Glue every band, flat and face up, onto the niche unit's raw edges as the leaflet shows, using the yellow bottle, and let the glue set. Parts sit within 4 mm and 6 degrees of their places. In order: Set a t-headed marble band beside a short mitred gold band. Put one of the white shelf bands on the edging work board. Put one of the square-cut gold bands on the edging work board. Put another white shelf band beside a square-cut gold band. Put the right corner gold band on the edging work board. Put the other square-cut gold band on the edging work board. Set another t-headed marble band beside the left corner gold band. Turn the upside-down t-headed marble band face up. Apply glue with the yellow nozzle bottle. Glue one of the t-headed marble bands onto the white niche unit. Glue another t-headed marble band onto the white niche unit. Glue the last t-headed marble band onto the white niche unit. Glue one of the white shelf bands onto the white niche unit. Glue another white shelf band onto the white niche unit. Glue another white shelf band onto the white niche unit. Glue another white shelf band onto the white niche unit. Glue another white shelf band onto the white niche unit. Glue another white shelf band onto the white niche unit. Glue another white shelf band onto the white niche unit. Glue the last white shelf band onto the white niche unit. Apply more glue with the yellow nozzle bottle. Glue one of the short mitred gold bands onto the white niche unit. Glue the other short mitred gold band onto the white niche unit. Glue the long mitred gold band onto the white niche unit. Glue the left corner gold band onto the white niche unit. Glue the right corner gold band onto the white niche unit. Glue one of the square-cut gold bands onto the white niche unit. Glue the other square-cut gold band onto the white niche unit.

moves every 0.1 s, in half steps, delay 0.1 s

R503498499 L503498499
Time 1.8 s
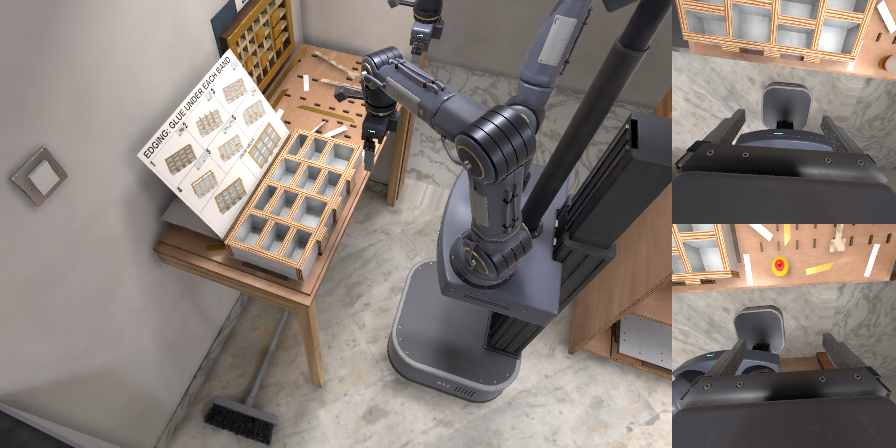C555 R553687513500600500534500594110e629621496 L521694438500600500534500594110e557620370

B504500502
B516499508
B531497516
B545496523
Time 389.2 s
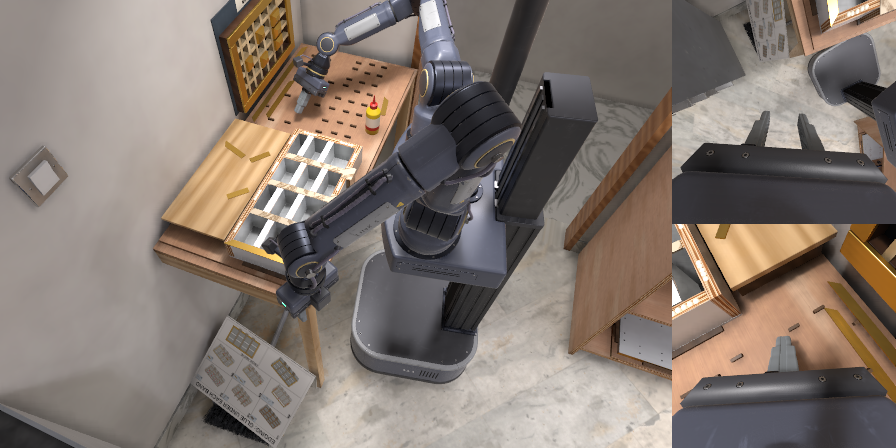C555 R463749536453579460436500576000e562671570 L484707343500600501573499569039e544603362

R457496518502538501500
R459498519502538501500
R459500519500538500500
R459500519500538500500
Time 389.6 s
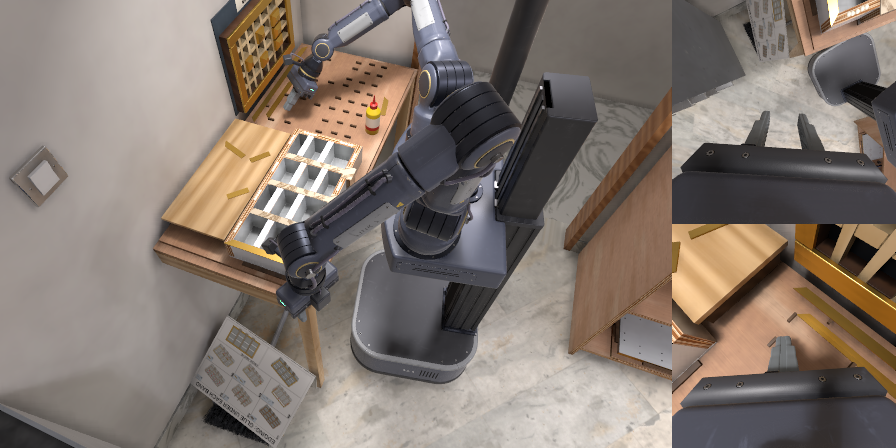C555 R454749540444579475459500591000e553662567 L484707343500600501573499569039e544603362

R459502519500540500500
R459504519500540500500
R460508519500538500500
R460512519502536501500
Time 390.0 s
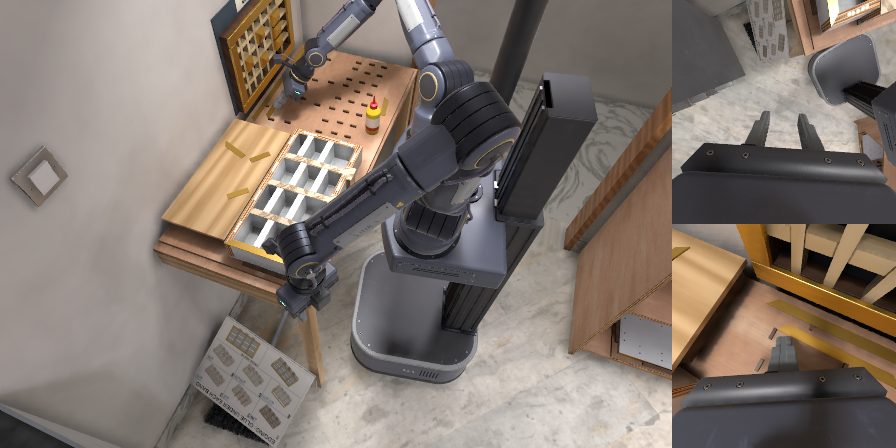C555 R444750544439579491486500599000e538650558 L484707343500600500573499569039e544603362

R468518516502528501500
R473524512502518501500
R488528508
R497522503
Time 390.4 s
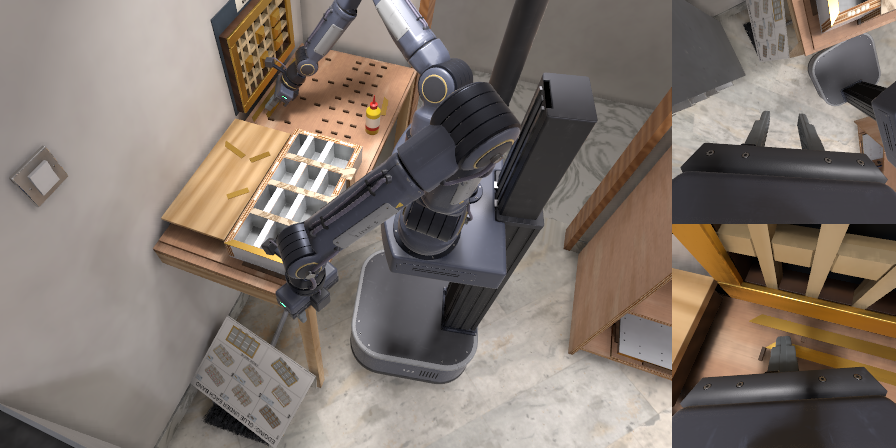C555 R437755547438579502503500600000e520644544 L484707343500600501573499569039e544602362

R504512500
R502504501
R506500511
R508500521
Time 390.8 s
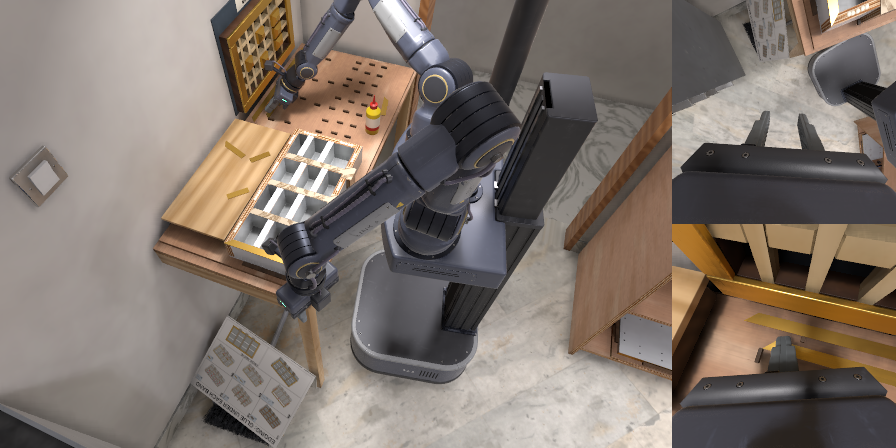C555 R437757547438579502503500600000e518646544 L484707343500600501573499569039e544602362

R505500518
R505502504500498500500
R509502491500490500500
R516502485498480499500
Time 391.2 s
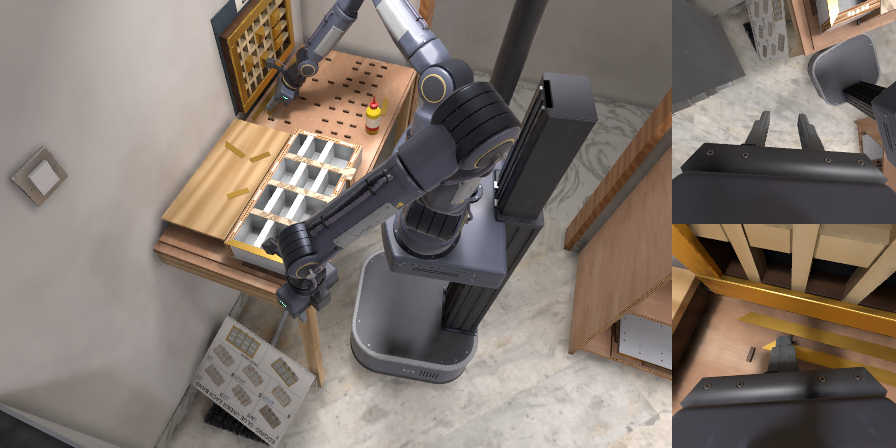C555 R438757549438579501500499600000e522648548 L484707343500600501573499569039e544602362

R522502486498474499500
R523502488500474500500
R523502488500474500500
R521502488501472498500
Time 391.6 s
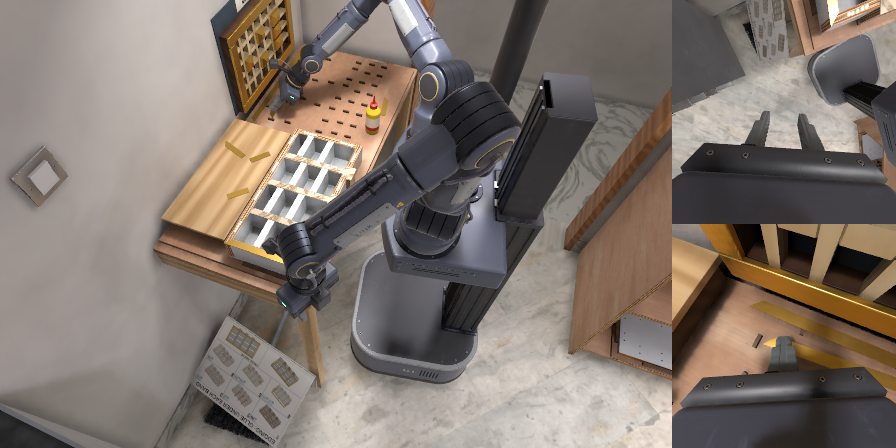C555 R442757547439578489482500598000e536659561 L484707343500600501573499569039e544603362

R524502491501472498500
R524502491500474500500
R524502491498474499500
R524500491498472499500
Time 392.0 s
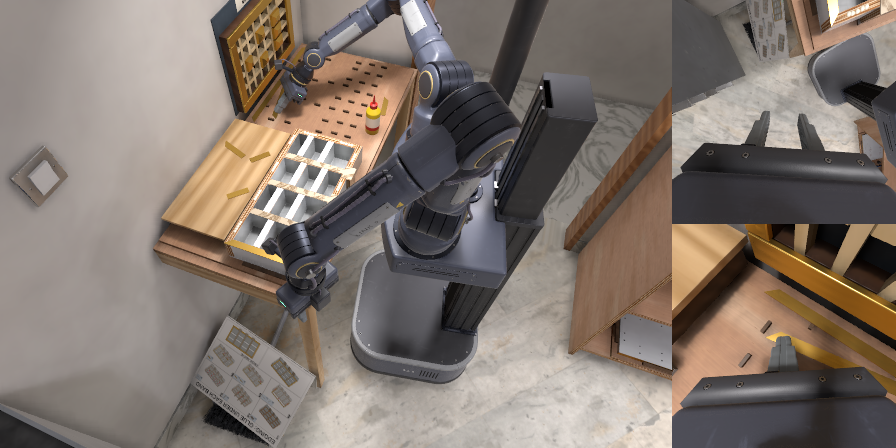C555 R446757545442579478464500593000e547670567 L484707343500600501573499569039e544603362

R526500492500472500500
R525498489500474500500
R525498487500474500500
R527498488500474500500
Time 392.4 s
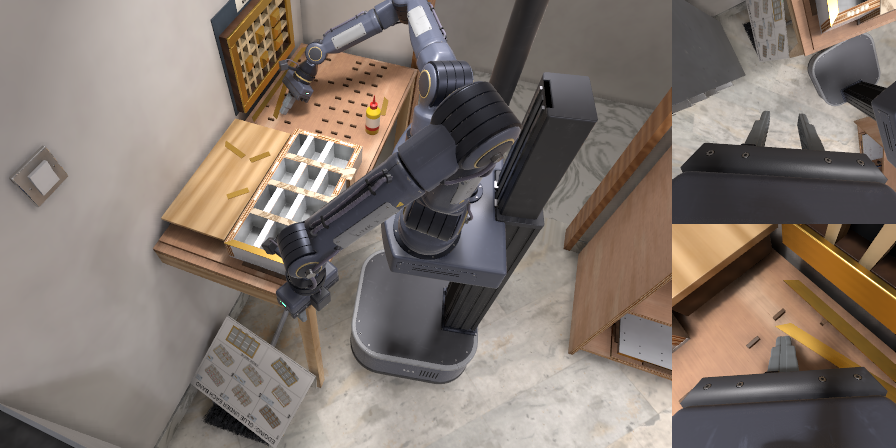C555 R451757543447579468448500586000e552676569 L484707343500600501573499569039e544603362

R529498485500476500500
R528498482500480500500
R530498478500482500500e516516503
R529498476500484500500
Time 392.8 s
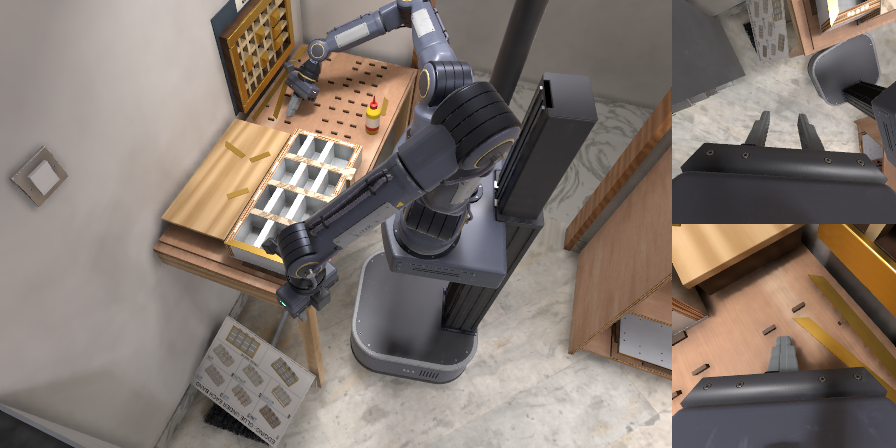C555 R457757540454579459434500575000e557681570 L484707343500600501573499569039e544602362

R528500473500486500500
R528498473500488500500
R527498470500490500500
R524498471500494500500
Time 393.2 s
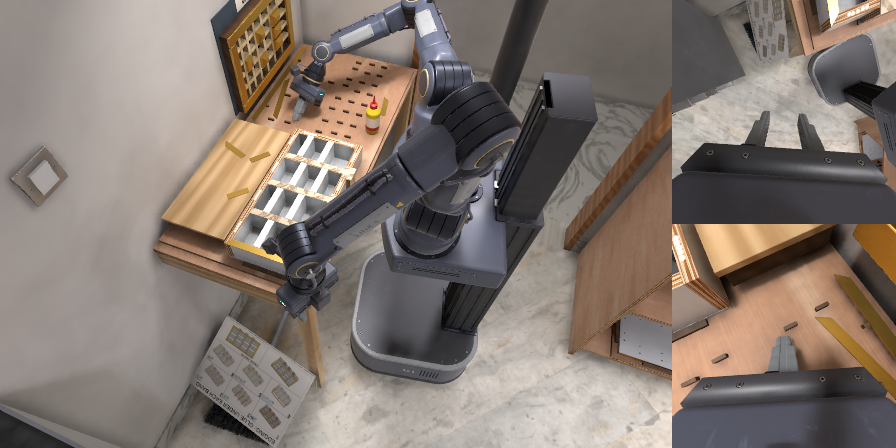C555 R463757534458579455427500568000e559681570 L484707343500600501573499569039e544602362

R521500472500496500500
R520498474500496500500
R513498482
R505496494
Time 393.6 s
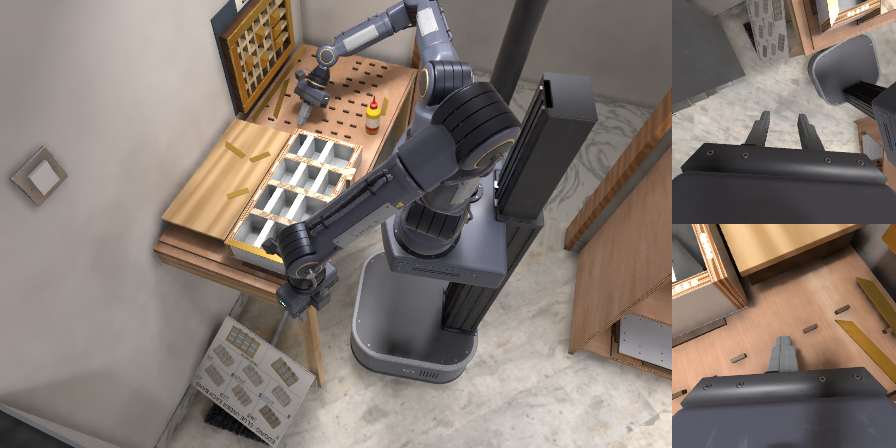C555 R466757529459579454425500567000e561680570 L484707343500600501573499569039e544602362

R501488498
R504474502
R513462510
R520458520
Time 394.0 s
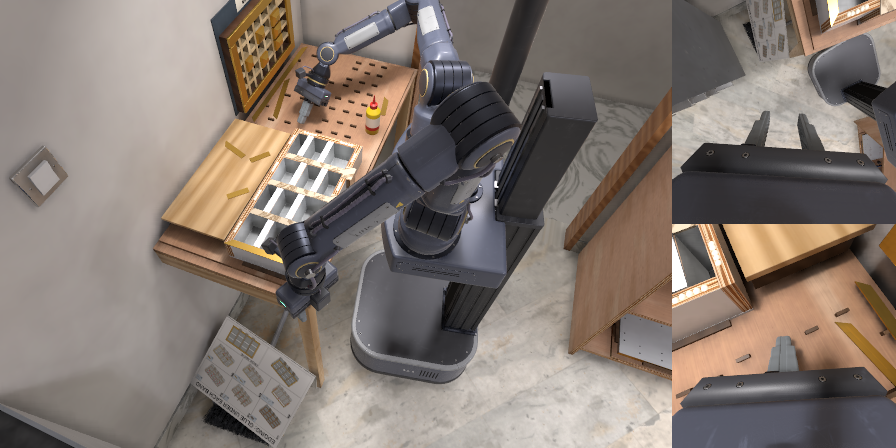C555 R467753530459579454425500567000e562676570 L484707343500600501573499569039e544602362

R515472516
hold
R501498498
hold
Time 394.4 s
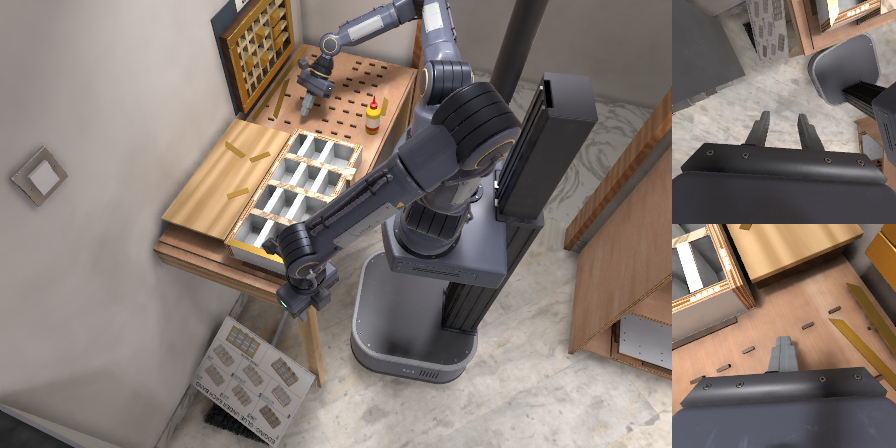C555 R469749532459579454425500567000e565674570 L484707343500600501573499569039e544602362

R500498500500502500500
R483496508500516500500
R466496517500530500500
R457496522500538500500
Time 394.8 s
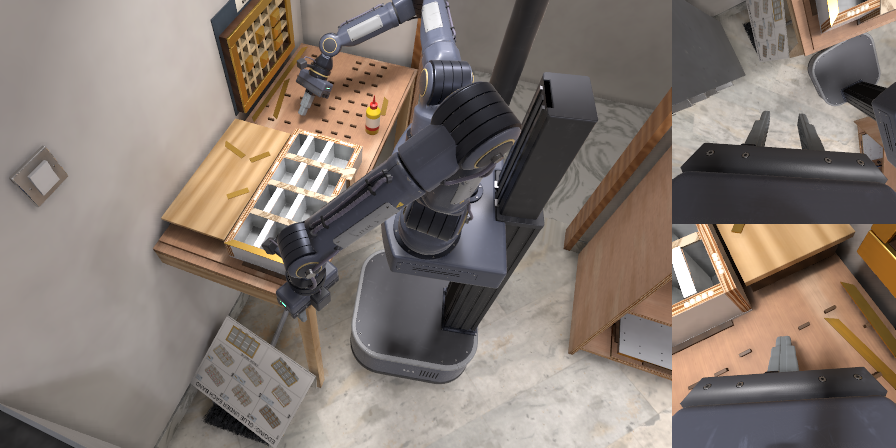C555 R465749534454579459433500574000e563672570 L484707343500600501573499569039e544602362

R456496524500538500500e470470493
R457496522500538500500e463468490
R456498524502540501500
R456500524502538501500
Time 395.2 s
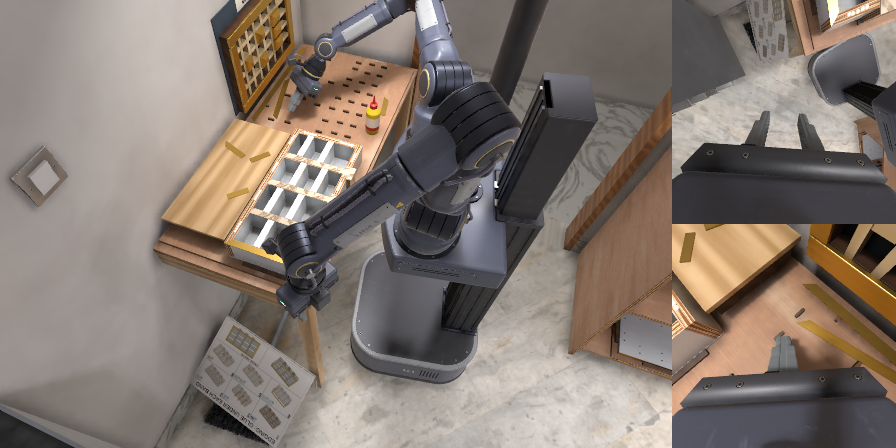C555 R456749539445579473456500590000e555664568 L484707343500600501573499569039e544603362

R456500524500538500500
R459502523500538500500
R461504524500538500500
R463508523500538500500
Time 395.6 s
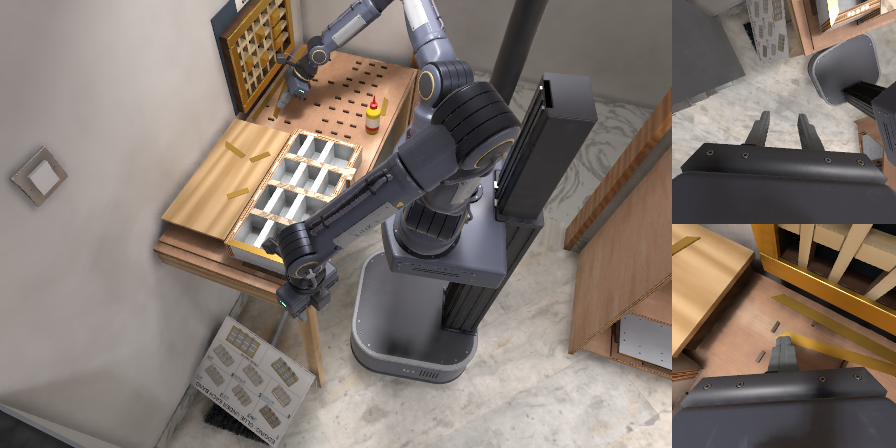C555 R446750544440579489482500598000e540652560 L484707343500600501573499569039e544603362

R466512522500538500500
R469516519502528501500
R475522517502518501500
R488526512500510500500
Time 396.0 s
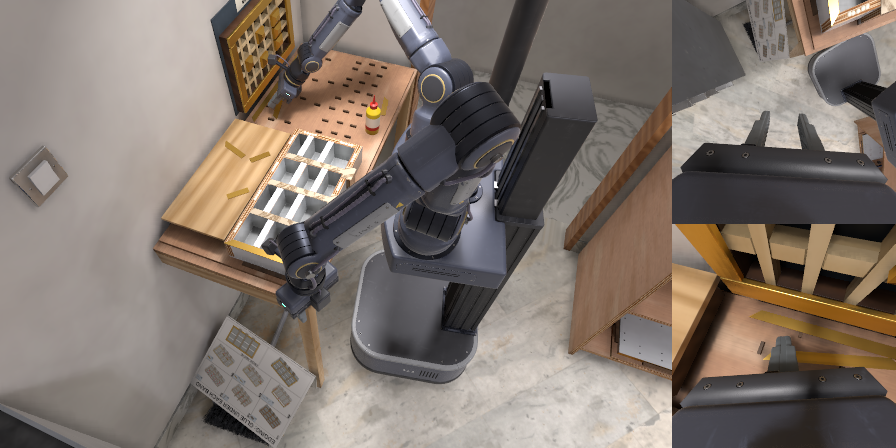C555 R440753548438579501501500600000e524643547 L484707343500600501573499569039e544603362

R498524505
R511516494501492498500
R523508488500482500500
R529502489500476500500
